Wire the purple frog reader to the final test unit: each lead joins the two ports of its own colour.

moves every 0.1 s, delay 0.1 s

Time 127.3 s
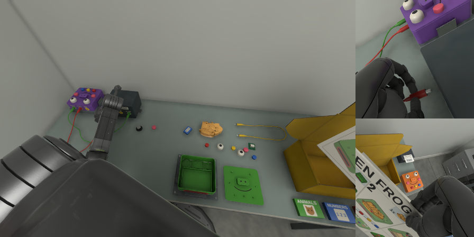C552 R629523254481597489585522548000t516541624i522553625m504551624r488549622l473551608e622518185 L407658374502598519599500489000t517465606i520445608m507455563r490457556l478458551e427626284 E530552

Li499505497
hold
Lt501495498
L500500500
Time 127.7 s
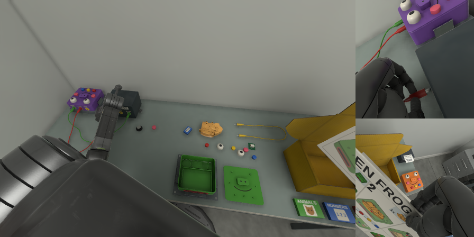C552 R629523254481597489585522548000t516541624i522553625m504551624r488549622l473551608e622517185 L407658376502598519599500489001t518465606i519444608m507455563r490457556l478458551e428626286 E530552

hold
Rr501495498
hold
L501500500
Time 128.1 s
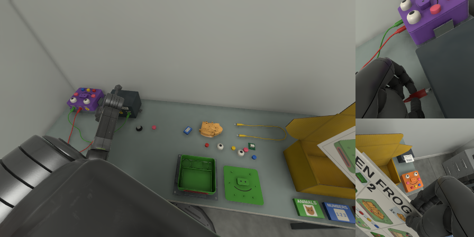C552 R629523254481597489585522548000t516541624i522553625m504551624r488549622l473551608e622517185 L407658376502598519599500489001t518465606i519444608m507455563r490457556l478458551e428626286 E530552

hold
hold
hold
L498497500
L497496500
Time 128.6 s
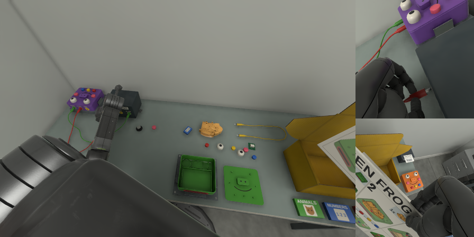C552 R629523254481597489585522548000t516541624i522553625m504551624r488549622l473551608e622517185 L408658376502598519599500489001t518465606i519444608m507455563r490457556l478458551e428626286 E530552

L497496500
L498498501
L500499504
L501500507
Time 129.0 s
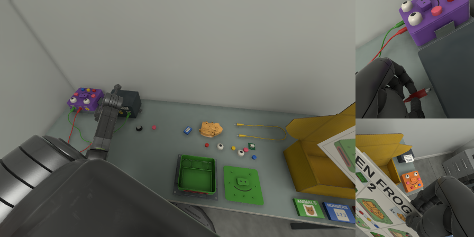C552 R629523254481597489585522548000t516541624i522553625m504551624r488549622l473551608e622517185 L407657375502598519599500489001t518465606i519444608m507455563r490457556l478458551e427626286 E530552

L501500509
L500500508
L500499505
Lt501494497i501506497
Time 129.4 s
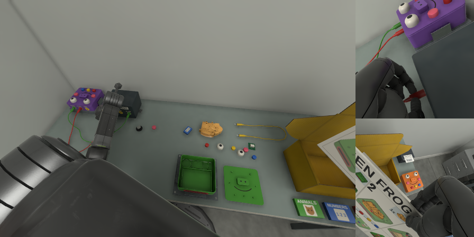C552 R629523254481597489585522548000t516541624i522553625m504551624r488549622l473551608e622517185 L407657378502598519599500489001t518465606i519444608m507455563r490457556l478458551e428625288 E530552

L501499502t502492496i502507496
Lt502491495i502509495
Lt502490495i502510494
Lt503486493i502514492
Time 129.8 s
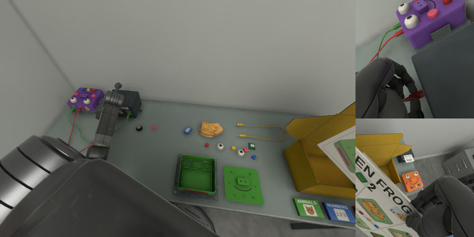C552 R629523254481597489585522548000t516541624i522553625m504551624r488549622l473551608e622517185 L407657378502598519599500489001t517465605i520444608m507455563r490457556l478458551e428625289 E530552

L502500504t503479487i503520486m500500501r500500501
L503500507t504477485i504521484
L503499508t504475484i505523483m500501500r499500500
L504499510m500500499
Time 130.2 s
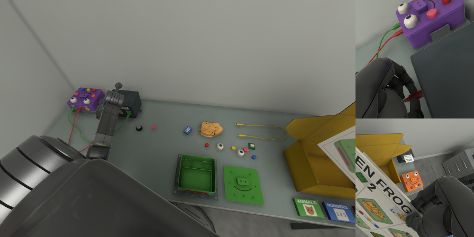C552 R629523254481597489585522548000t516541624i522553625m504551624r488549622l473551608e622518185 L407657379502598519599500489000t517464605i519444608m507455563r490457557l478458551e428625290 E530552

L504499510t505476484i506523482
L505500512
L505499513
L505499514
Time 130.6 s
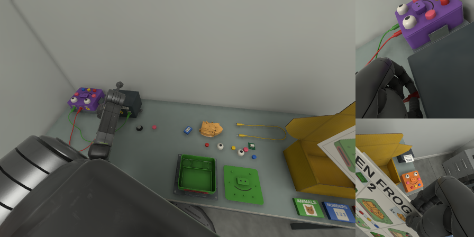C552 R629523254481597489585522548000t516541624i522553625m504551624r488549622l473551608e622517186 L408657381502598518599500490000t516463606i518444608m507455563r489457556l478458551e429625292 E530552

L505499512
hold
hold
L503499506
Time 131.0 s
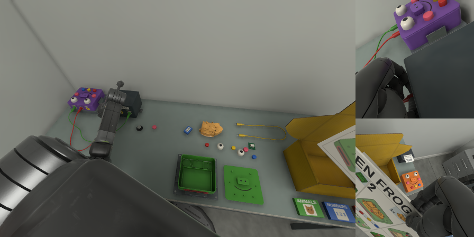C552 R629523254481597489585522548000t516541624i522553625m504551624r488549622l473551608e622517186 L408657382502598518599500490000t515463605i518444608m507455563r489457556l478458551e430624293 E530552

L501499503
L500500501
L499500499
L499500499
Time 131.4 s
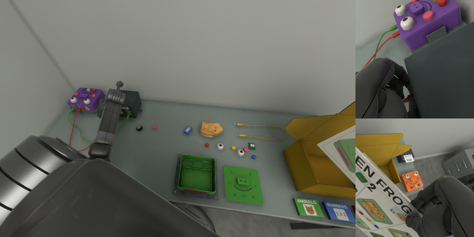C552 R629523254480597489585522548000t516541624i522553625m504551624r488549622l473551608e622517186 L408657381502598519599500489000t516463606i518444608m507455563r489457556l478458551e429625292 E530552

hold
hold
L500500500t504478485i505522483r500499499
Lt503482489i504519487m500500499l500500499
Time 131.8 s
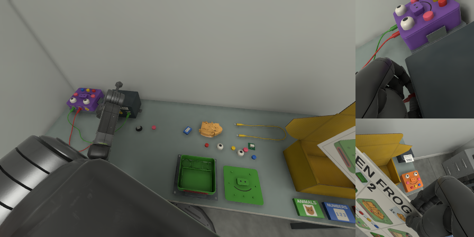C552 R629523254481597489585522548000t516541624i522553625m504551624r488549622l473551608e622517185 L407657380502598519599500489000t517463606i519444608m507455563r489457556l478458551e429625290 E530552

Lt502486491i503515490m500499498r500499498l500499498
Lt502489494i503512493l500500499
Rt499529485m501490494r501495497 Lm500500501
Lt502487493i503513492r500500501l501501501
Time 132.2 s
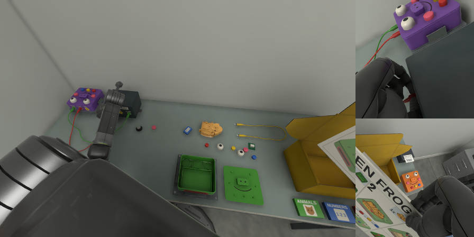C552 R629523254480597489585523548000t516541624i522553625m504551624r488549622l473551608e622517185 L407657380502598519599500489000t516464606i518444608m507454561r490456555l478457549e429625290 E530552

Lt502486492i503514491
Lt503483490i504517489
L499500499t503481488i504519487
Lt503479486i505521485
